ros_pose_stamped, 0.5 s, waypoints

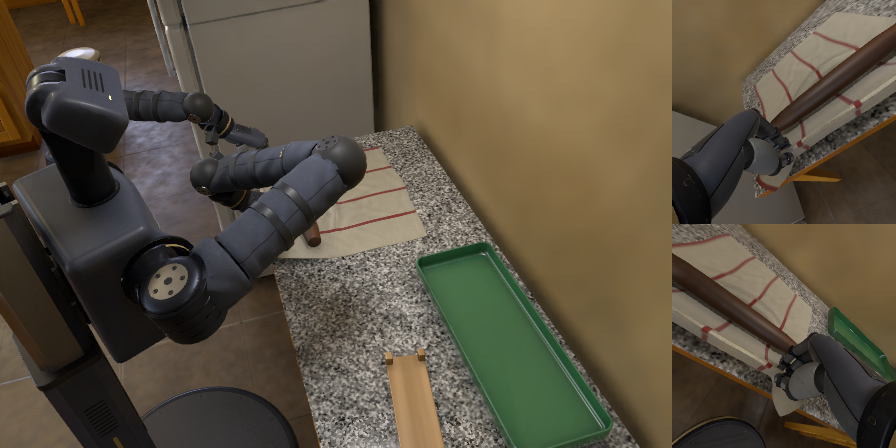R 367 30 852, 0 0 -100, 90 -43 0, 0, tips 17 41 123, 21 55 124, 4 48 126, -13 47 122, -28 49 109. L 471 259 852, 0 0 -100, -90 43 0, 0, tips 14 -38 124, 20 -51 126, 3 -49 125, -12 -47 122, -28 -49 109. Base. Camera -79 -853 1723, 43 62 -66, 78 -63 -8
right_pose: {position: {x: 0.3670, y: 0.0302, z: 0.8522}, orientation: {x: 0.846, y: 0.533, z: -0.001, w: 0.001}}
right_gripper: {position: 0.0000}
right_thumb: {thumb_x: 0.0168, thumb_y: 0.0409, thumb_z: 0.1227}
right_index: {index_x: 0.0207, index_y: 0.0553, index_z: 0.1238}
right_middle: {middle_x: 0.0043, middle_y: 0.0480, middle_z: 0.1256}
right_ring: {ring_x: -0.0126, ring_y: 0.0474, ring_z: 0.1220}
right_little: {little_x: -0.0276, little_y: 0.0492, little_z: 0.1094}
left_pose: {position: {x: 0.4707, y: 0.2585, z: 0.8524}, orientation: {x: 0.533, y: -0.846, z: 0.001, w: 0.000}}
left_gripper: {position: 0.0000}
left_thumb: {thumb_x: 0.0139, thumb_y: -0.0377, thumb_z: 0.1245}
left_index: {index_x: 0.0197, index_y: -0.0506, index_z: 0.1256}
left_middle: {middle_x: 0.0034, middle_y: -0.0488, middle_z: 0.1250}
left_ring: {ring_x: -0.0124, ring_y: -0.0468, ring_z: 0.1219}
left_little: {little_x: -0.0276, little_y: -0.0491, little_z: 0.1095}
base: {forward: 0.0000, left: 0.0000, turn_left: 0.000}

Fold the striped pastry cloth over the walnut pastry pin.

right_pose: {position: {x: 0.4340, y: 0.0019, z: 0.8822}, orientation: {x: 0.845, y: 0.534, z: -0.002, w: -0.001}}
right_thumb: {thumb_x: 0.0166, thumb_y: 0.0525, thumb_z: 0.1182}
right_index: {index_x: 0.0205, index_y: 0.0503, index_z: 0.1220}
right_middle: {middle_x: 0.0049, middle_y: 0.0432, middle_z: 0.1232}
right_ring: {ring_x: -0.0126, ring_y: 0.0491, ring_z: 0.1220}
right_little: {little_x: -0.0274, little_y: 0.0506, little_z: 0.1094}
left_pose: {position: {x: 0.5377, y: 0.2302, z: 0.8824}, orientation: {x: 0.529, y: -0.849, z: 0.000, w: 0.000}}
left_thumb: {thumb_x: 0.0165, thumb_y: -0.0565, thumb_z: 0.1176}
left_index: {index_x: 0.0196, index_y: -0.0401, index_z: 0.1213}
left_middle: {middle_x: 0.0041, middle_y: -0.0442, middle_z: 0.1228}
left_little: {little_x: -0.0275, little_y: -0.0499, little_z: 0.1095}
base: {forward: 0.0002, left: 0.0000, turn_left: 0.000}
